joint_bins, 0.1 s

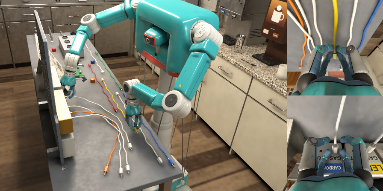R joints 57 42 -80 79 59 -60 20, 522 -242 74, 23 -2 -97, 77 62 17, 39, tips 0 -26 123, 26 0 123, 0 26 123, -27 0 123. L joints 39 27 -78 105 40 -98 122, 292 148 44, 3 24 -97, -79 -59 -17, 14, tips 0 10 122, 11 0 122, 0 -17 124, -14 0 124. Torso joints 639. Base. Camera 837 1052 881, -46 -71 -52, -86 51 6

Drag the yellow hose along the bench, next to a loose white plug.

128 135 129 145 125 121 140 77 128 128 128 128 128 128 128 128 128 129 128 128 125 140 130 133 128 133 122 1 128 127 127 127 128 127 128 129 127 129 128 127 128 128 128 128
